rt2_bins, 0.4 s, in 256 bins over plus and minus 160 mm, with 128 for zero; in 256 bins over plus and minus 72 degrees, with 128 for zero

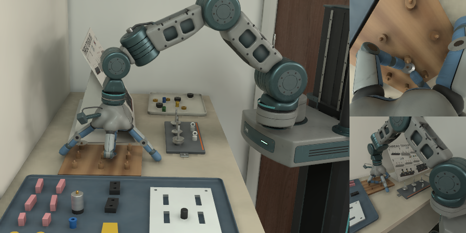R 630 70 4, 5 -2 -100, -30 -95 0, 22, tips 0 -21 127, 123 0 138, 0 21 127, -124 0 138. Base. Camera 873 1170 504, -34 -89 -32, -94 34 4

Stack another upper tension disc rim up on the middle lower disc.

0 119 128 152 128 128 128 243 128 128 128 128 128 128 128 128 128 128 128 128 128 128 128
